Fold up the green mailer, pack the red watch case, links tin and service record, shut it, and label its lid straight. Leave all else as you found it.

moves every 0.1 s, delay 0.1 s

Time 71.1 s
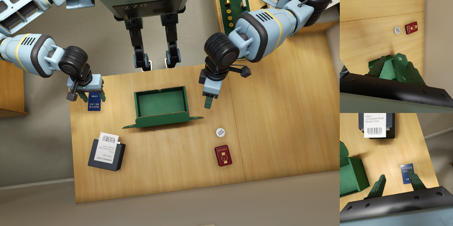C583 R419710293500595467400499498060e346657338 L538686281502592462460465415059e600643346

R486540504507503499500e494510508 L514517465503517493500
R496528501504502500500 L514517465502517493500
R499509500 L515517466503517493500
R500501500 L514516467503517494500
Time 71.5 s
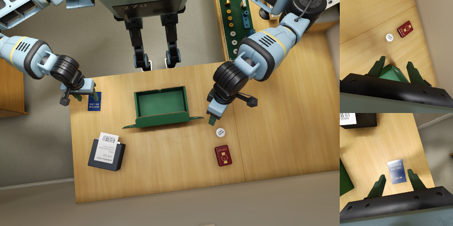C583 R415721294500597474400500501060e345660340 L545693266502594466437475427059e596647341

L514516467502517494500
L514517466502518493500
L514517466503518493500
L514517467503517493500
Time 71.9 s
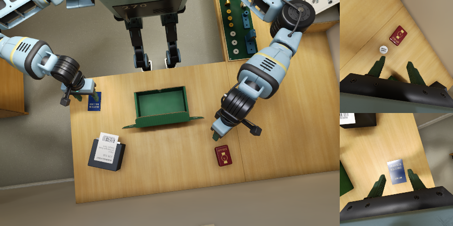C583 R415722294500597474400500501060e345660340 L550700253502595470419484443059e588651334

L514518467502517493500
L513521468502517493500
L512525471503517493500
L509534479502514494500
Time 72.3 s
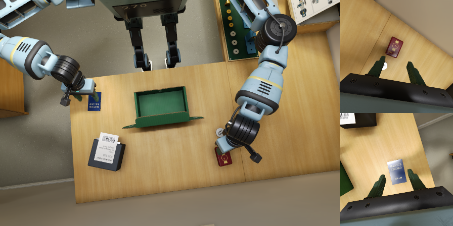C583 R415721294500597474400500501060e345660340 L557709238505596474405496468059e575656326

L505539487501510496500
L502527493501506498500
L500509497500502499500
hold
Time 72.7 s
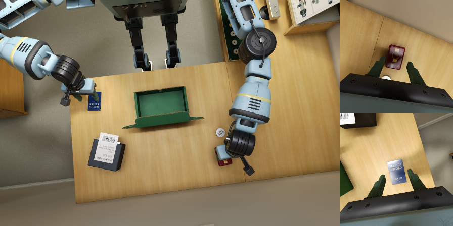C583 R415722294500597474400500501060e345660340 L558720234505597475403500478059e568662324

hold
hold
hold
L500499501
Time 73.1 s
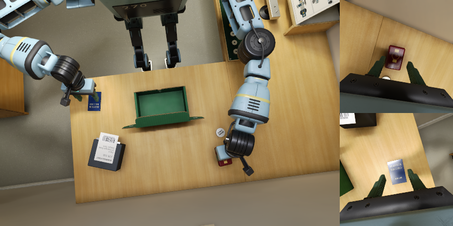C583 R415722294500597474400500501060e345660340 L558720234506597475403500477059e569662324

R500500501 L500499502
hold
hold
hold
R501514502500500500515 L500514500500501500518
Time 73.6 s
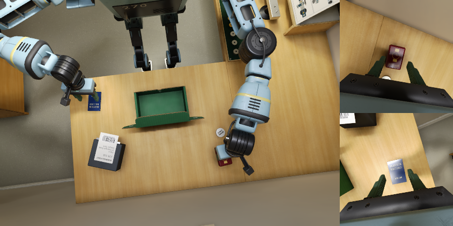C583 R415722294500597474400500501060e345660340 L558720235506597475403500477059e570662324

R502527504 L500528501
R501530503 L500533501500501500500
R500526500 L500527500
R500519500 L500519500
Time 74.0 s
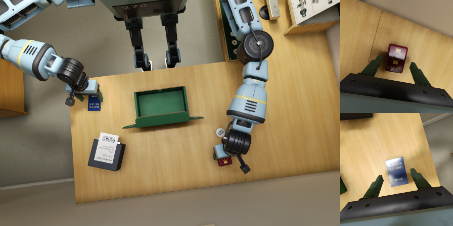C583 R415732295500597474400500501075e346664339 L558730235505597475402500479077e569668324

R500511500 L500511500
R500504500 L500505500
hold
hold
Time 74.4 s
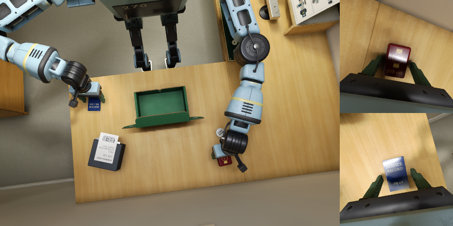C583 R415736295500597474400500501075e346665339 L558735235505597475402500479077e568670324

hold
R500500500500499500496 L500500500500500500496
hold
R500500500500500500496 L500500500500500500496
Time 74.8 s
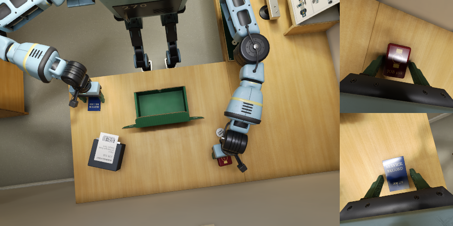C583 R415736295500597474400500500067e346665339 L558735235505597475402500479069e568670324

hold
R500500500500500500496 L500500500500500500496
hold
R500500500500500500496 L500500500500500500496
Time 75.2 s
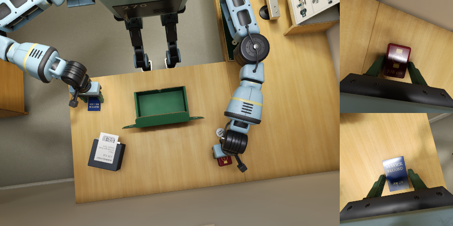C583 R415736295500597474400500500059e346665339 L558735235505597475402500479061e568670324

hold
R500500500500500500496 L500500500500500500496
hold
R500500500500500500496 L500500500500500500496
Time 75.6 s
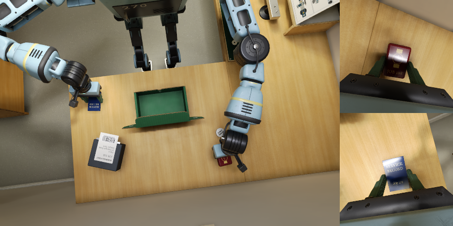C583 R415736295500597474400500500055e346665339 L558735235505597475402500479058e568670324

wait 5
R500488500 L500488500
R500466500 L500466499
R501449500500499500500e497479504 L500449499
R502445499500497500500 L498445501
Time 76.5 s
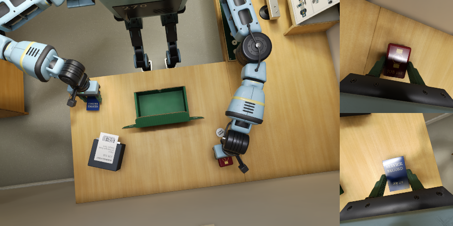C583 R415726295500596474400500500055e345660340 L558725234505597474402500479058e570663324

R508455493501495500500 L498455509
R518471484501495500500 L497471521500501500500e529479513
R526483476500495501500 L498484532
R532490471500495501500 L497490541501501500500
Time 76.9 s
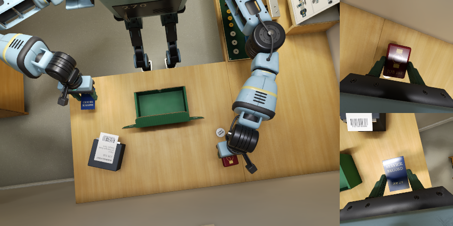C583 R420710290502597475400500493055e350655334 L557709241506596474402500479058e581654329

R536495468499495500500 L496494547500502500500
R525500477 L494498551
R510500491e509496492 L494499553501501500500
R501500499500499499500 L491498553501502500500
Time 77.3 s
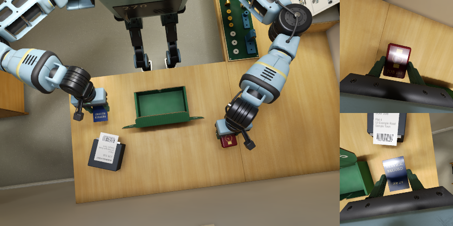C583 R433708279503597474401500488055e359653324 L555707264505596474402500481058e596652341

L487499551
R499500500500500500500 L479501547
L470503542501501501500e504495506
L462503537501502501500
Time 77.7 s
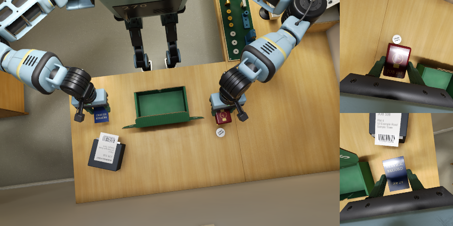C583 R432708279504597474401500487055e359653324 L548707282505596474401500483058e603651348

L457503532500502500500
L453505518500502500500
L450505502
L448505492501501500500
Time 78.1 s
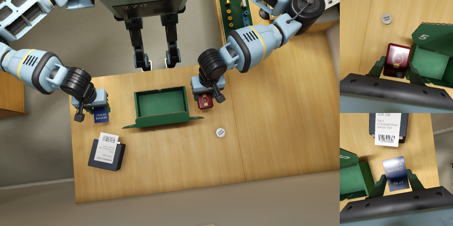C583 R432708279503597474401500487055e359653324 L527709292504596474401500486058e594650339

L448505489501502500500
L451511490e459503473
L457519491e463507478
L472532494e474516485
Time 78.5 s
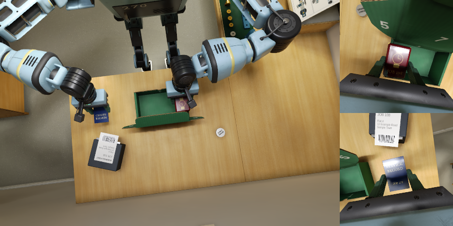C583 R432708279503597474401500487055e359653324 L508713289504597475401501487058e576652327

L488545497e487524492
L499545499
L501537500
L500522500
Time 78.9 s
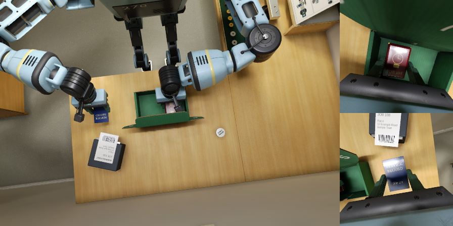C583 R432708279503597474401500487055e359653324 L503730287504597475401501487058e572661325

hold
hold
L501499500
hold
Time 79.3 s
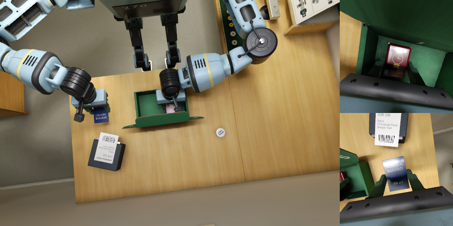C583 R432708279503597474401500487055e359653324 L503734287504597474401500488058e572663325

hold
R520501502 L500500500500500500510
R541503504 L500496501500500500509
R551503505 L501478501
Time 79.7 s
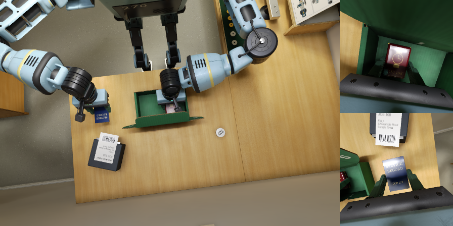C583 R441708280503597474401500487055e365653319 L503734287504597474401501488067e572662325

R551503505 L502458502
R549503505 L505449504
R549503506e544497480 L513452506
R549503505e546497483 L529467508
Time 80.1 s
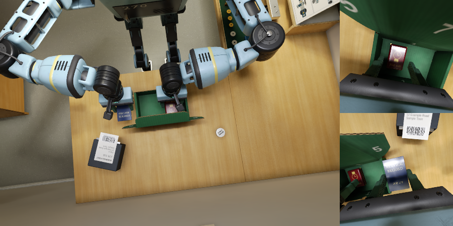C583 R460710282503597475401500487055e384652308 L504716288504597474401500487067e576652327

R549505505e545499486 L545482509
R541515504 L552492509
R531528503 L553495509500500500500
R516539502 L551496502e536499532
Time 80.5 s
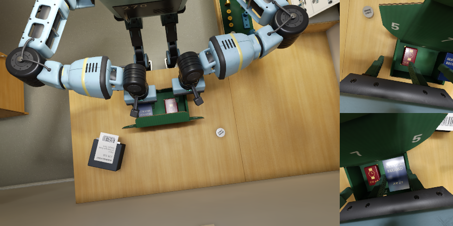C583 R479715284503597474401500487055e401655303 L523709292503597475401500487067e594650339

R505545500 L550496492e530499530
R500541499 L546497479e520502521
R499533500 L541498468e509502510
R499518500 L535499460
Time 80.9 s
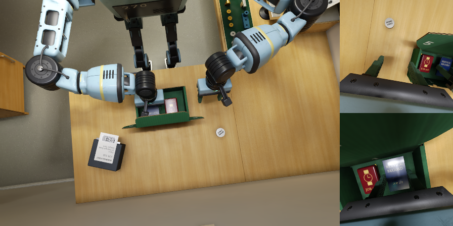C583 R482732284503597474401500487055e404664303 L544708287503597475401500488067e603651348

L529499455
L520506453
L512513453
L506529465499500500500
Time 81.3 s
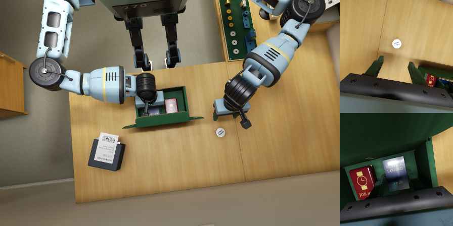C583 R482735284503597474401500487055e404665303 L556710265503597475401500488067e598653342

R500500500 L503540480
L501529492
L499511498
hold
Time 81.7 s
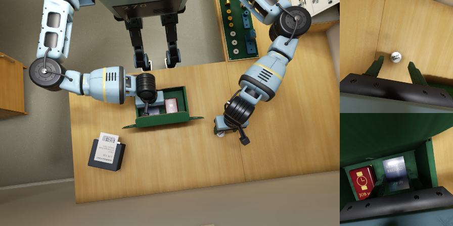C583 R482735284503597474401500487055e404665303 L557721260503597475401500488067e595659339

hold
hold
hold
L501515499500500500496
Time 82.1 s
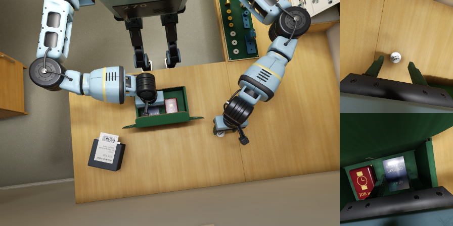C583 R482735284503597474401500487055e404665303 L557721260503597474401500488067e595659339

L501528499
L501532500500500500496
L500526500500500500496e498508498
L500519500
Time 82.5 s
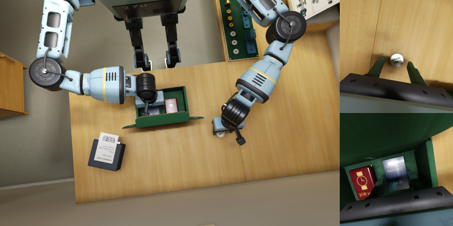C583 R482735284503597474401500487055e404665303 L557734260503597475401500488059e594664338

L499511500
L500504500
hold
hold
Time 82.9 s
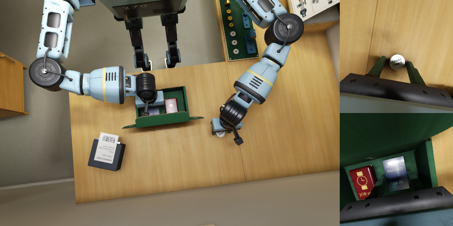C583 R482735284503597474401500487055e404665303 L557736260503597475401500488059e594665338

hold
R500500500500500500510 L500500500500500500496
hold
L500500500500500500496
L500500500500500500496
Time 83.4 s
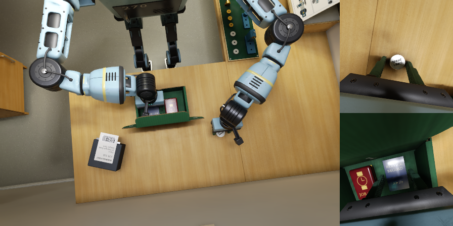C583 R482735284503597474401500487065e404665303 L557736260503597475401500488052e594665338

L500500500500500500496
L500500500500500500496
L500500500500500500496
L500500500500500500496
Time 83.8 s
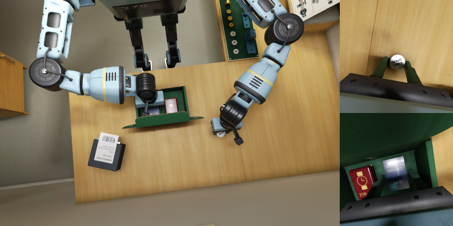C583 R482735284503597474401500487065e404665303 L557736260503597475401500488044e594665338

L500500500500500500496
L500500500500500500496
L500500500500500500496
hold
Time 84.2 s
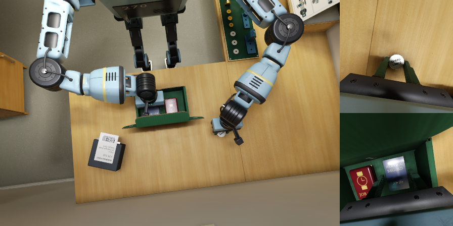C583 R482735284503597474401500487065e404665303 L557736260503597475401500488040e594665338

R500496500 L500500500500500500496
R500477501
R500457502500501500500
R499454503503507499500
R498463502506513498500
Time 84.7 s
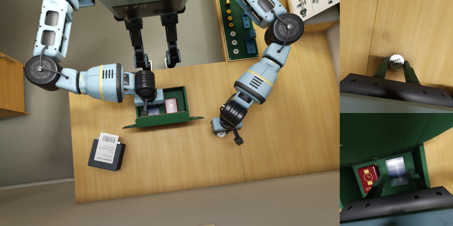C583 R482723284503597474401501489065e403658303 L557736260503597475401500488040e594665338

R494469500507516498500
R490472499507517498500
R486475499507517497500
R481478498507517497500
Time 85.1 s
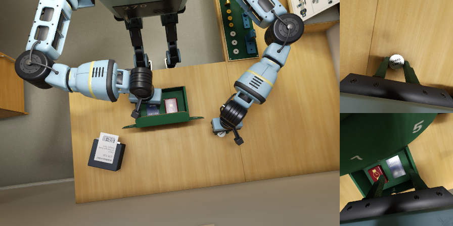C583 R478709285502599484401504513065e399653304 L557736260503597475401500488040e594665338

R478481497507517498500
R477482496507518498500 L500496500
R477483496507518498500 L499477499
R477482496507517497500e480492507 L499455499
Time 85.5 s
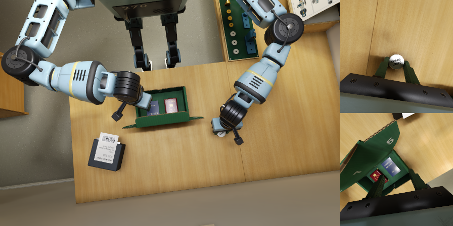C583 R468700283503600495410505543065e391651306 L557732259503597475401500488040e594663338

R476483497507517497500 L499444500
R476483497507517498500 L499446505
R476483496507517498500 L497459521
R477482496507518497500 L494474538
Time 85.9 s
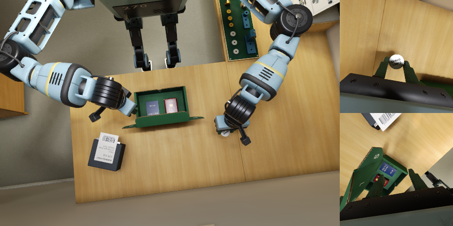C583 R458693282506600503422503562065e383648309 L556712261503597474401500488040e597654341

R477483497507518497500 L487488548
R478483495507517498500 L480496549e515493518
R483485488507517498500 L470501546
R489487481507517498500 L463503541
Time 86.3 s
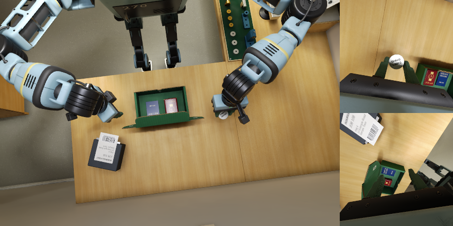C583 R449686279512599511441498581065e377647312 L550707281503596474401500488040e604651349

R500494477507517497500 L456505532
R509499475507517497500 L451505523
R514502474507517498500 L447506510
R515503475507517498500 L445505499e460496466
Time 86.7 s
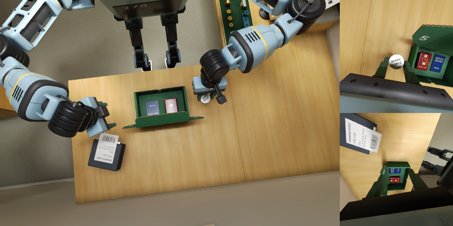C583 R450683269520596518464490593065e384647309 L530708294504597474401500487040e595650340

R515504475507517497500 L444505494e456496467
R514503477506516497500 L446508493
R509502486503510499500 L457522494
R504501495501504500500 L471536496
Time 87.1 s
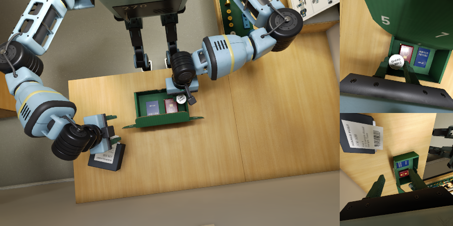C583 R456685259528593522486481597065e392648306 L507712291504597474401501487040e576651327

L486542498
L496538499
L500523500
hold
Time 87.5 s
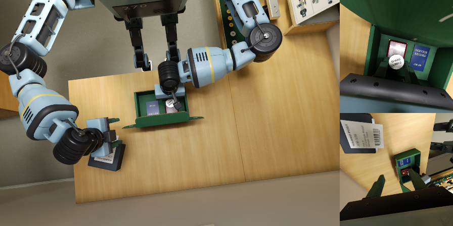C583 R456685259528593522488481597065e393649306 L502729290503597474401500488040e572660325

hold
hold
L500500500501500500510
R500500500 L500500500501500500509
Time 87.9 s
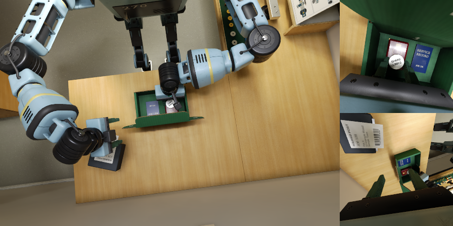C583 R456685259528593522488481597065e392648306 L502729290503597474401500488042e572660325

L500500500500500500500
hold
L500496500
L501477501
L501458503500499500500
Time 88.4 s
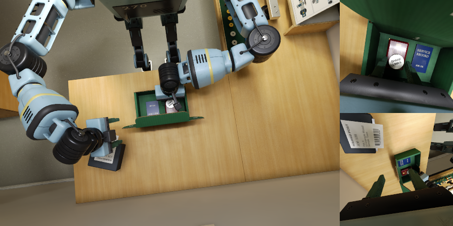C583 R456685259528593522488481597065e392648306 L502727291503597475401500488049e573658325

L504457503502493502500
L508467502505486503500e506482505
L513475501507483504500e508486506
L516478501507483504500
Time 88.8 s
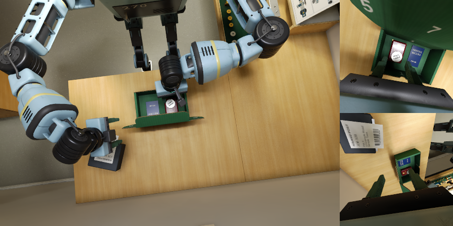C583 R456684259528593522488481597065e392648306 L505709292503598480404497471049e576650327

L520482501507483504500
L521483500506483504500
L522484500506483504500
L522484500506483505500
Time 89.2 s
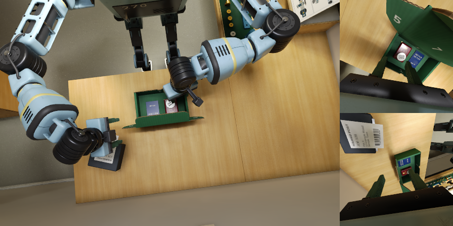C583 R456685259528593522488481597065e393648306 L513703292501599489414496450049e582648331

L522485500506483504500
L523485500506483504500
L522484500507483504500
L522484500507483504500
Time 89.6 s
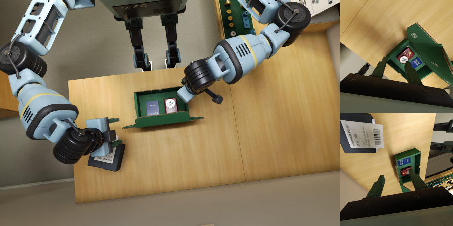C583 R456685259528593522488481597065e393648306 L522696292496600498430496429049e589646336

L522484500506482504500
L523484500506482504500
L523484499506483504500
L521485496506483505500
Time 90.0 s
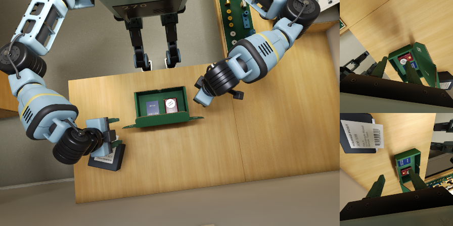C583 R456685259528593522488481597065e393648306 L532689292490599506452500412049e594645341

L516487489506483505500e503495504
L511491482507483504500
L503496477507483504500
L497500475506483504500
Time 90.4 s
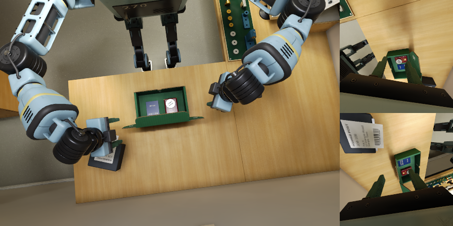C583 R456685259528593522488481597065e393648306 L538683285479597512479507402049e593644340

L493502474506483504500
L492503474506483504500
L492504474506483504500
L493503476505484504500
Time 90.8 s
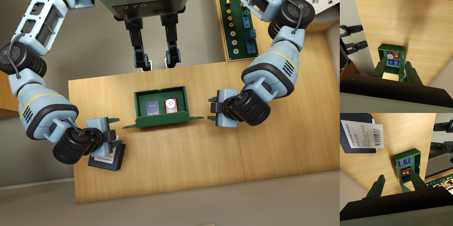C583 R456685259528593522488481597065e393648306 L535684275472595514501515401049e585646333

L495502485503490502500
L498501495501497501500
hold
hold
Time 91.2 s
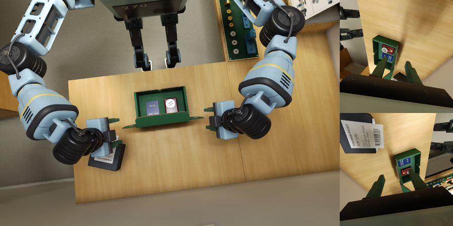C583 R456685259528593522488481597065e393648306 L533685270467593514512519403049e582647331

hold
hold
R504512503500500500496 L496512501500500500496
R507524505 L492524503499500500500
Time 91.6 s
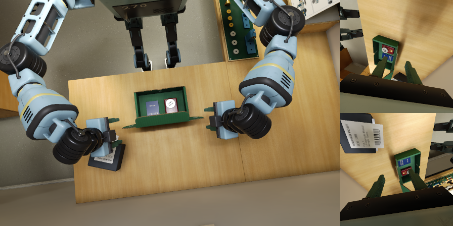C583 R457686259528593522488481597063e392649306 L533687270467593514512519403048e582647331

R509530506500500500496 L490530504499500500496
R509526506499500500496 L490526504499500500496
R505516504499500500496 L494516503500500500500
R501506502500500500496 L498505501500500500496
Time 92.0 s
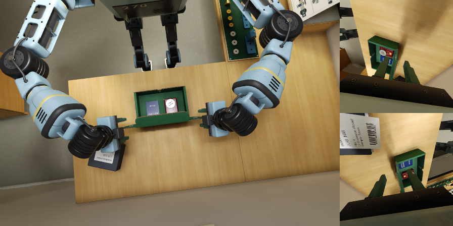C583 R460697262528594521488482598055e391654306 L529698271467593513512518402041e584653332

R500500500500500499496 L500500500
R500500500500500500496 L500500500500500500496
R500500500500500500496
R500500500500500500496 L500500500
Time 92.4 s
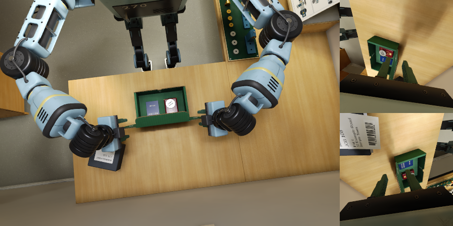C583 R460697262529594521488482598045e391654306 L529698271467593513512518402033e584653332

R500501500500500500497 L500501500500500500497
R500502500500500500497 L499502500
R501503501500500500497 L499503500500500500497
R501503501500500500497 L499503500
